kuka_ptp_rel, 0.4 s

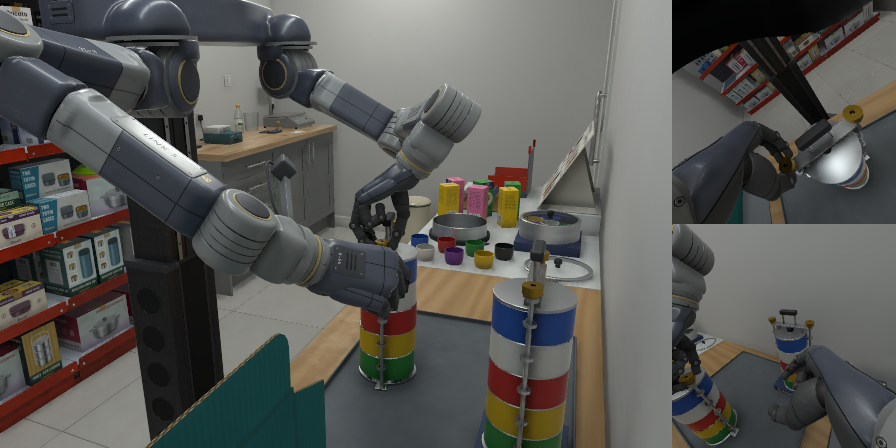R joints 79 95 -125 94 0 35 125, 446 -260 288, -8 71 -70, 98 20 9, 24, tips 15 19 125, 15 74 125, 6 43 74, -10 40 66, -21 39 59. L joints -8 67 -60 60 88 -115 -107, 389 -63 287, 4 0 -100, 100 7 4, 19, tips 15 -30 124, 24 -64 125, 5 -65 125, -10 -43 56, -22 -42 51. Torso joints 782. Base. Camera 660 -882 575, -38 88 -29, 92 39 -2

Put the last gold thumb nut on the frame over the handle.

R: PTP_REL {A1 0.13, A2 -0.02, A3 0.00, A4 -0.02, A5 -0.01, A6 0.13, A7 -0.07}
R: GRIP(24.1)
L: PTP_REL {A1 -0.29, A2 0.01, A3 0.13, A4 -0.36, A5 -0.03, A6 -0.04, A7 -0.21}
L: GRIP(28.5)
L: SET_thumb({thumb_x -0.1, thumb_y 3.7, thumb_z 0.2})
L: SET_index({index_x 0.2, index_y -3.2, index_z 0.3})
L: SET_middle({middle_x 0.2, middle_y -3.4, middle_z 0.5})
